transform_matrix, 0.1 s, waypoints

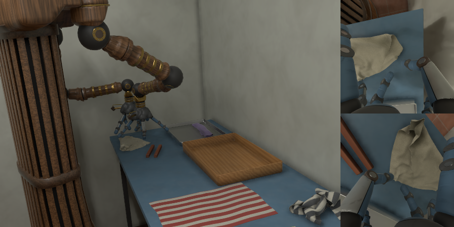R 525 152 56, 0 0 -100, 47 88 0, 34, tips 0 -27 179, 146 0 158, 0 26 179, -146 0 157. L 553 317 62, 0 0 -100, -22 98 0, 36, tips 0 28 179, 145 0 158, 0 -28 179, -146 0 157. Base. Camera -579 -1548 725, 59 76 -26, 77 -63 -8
right matrix: -0.883 0.468 -0.002 0.525 0.468 0.883 -0.003 0.152 0.001 -0.003 -1.000 0.056; gripper: 0.034; thumb: 0.000 -0.027 0.179; index: 0.146 0.000 0.158; middle: 0.000 0.026 0.179; ring: -0.146 0.000 0.157
left matrix: -0.976 -0.219 0.004 0.553 -0.219 0.976 0.001 0.317 -0.005 0.000 -1.000 0.062; gripper: 0.036; thumb: 0.000 0.028 0.179; index: 0.145 0.000 0.158; middle: 0.000 -0.028 0.179; ring: -0.146 0.000 0.157
base: 0.000 0.000 0.000

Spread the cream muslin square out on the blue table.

right matrix: -0.825 0.566 -0.007 0.524 0.566 0.825 -0.001 0.154 0.005 -0.004 -1.000 0.046; gripper: 0.033; middle: 0.000 0.027 0.179; ring: -0.147 0.000 0.157
left matrix: -0.949 -0.315 0.004 0.540 -0.315 0.949 -0.002 0.317 -0.003 -0.003 -1.000 0.047; index: 0.146 0.000 0.158; ring: -0.147 0.000 0.157
base: 0.000 0.000 0.001
